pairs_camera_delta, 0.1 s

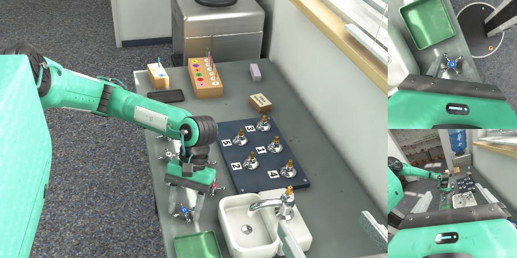R 179 132 535, -19 -49 85, 98 -7 17, 110. L -24 203 975, -16 95 26, -93 -23 27, 54. Camera 799, 1 -77 -64

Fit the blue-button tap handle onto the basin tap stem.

R: position x=+0 y=+0 z=+0 | L: position x=+0 y=+0 z=+0 grip=-40
